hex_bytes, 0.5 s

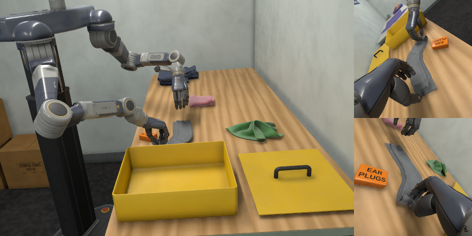R -127 601 1234, 9 99 6, 83 -10 54, 3, tips 15 39 123, 21 58 125, 4 58 125, -13 54 122, -28 56 110. L -39 541 1501, 0 100 -7, -4 7 100, 49, tips 15 -15 124, 21 -79 125, 4 -79 125, -12 -80 122, -28 -82 110. Base. Camera 639, -3 38 93, 100 8 0

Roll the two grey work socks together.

80892779FB2A7EE765FFF8008008007FA7F27FE8008008008008008008008008007FF8048018008008007C5800800800800800800800800800800800800800800800800800800
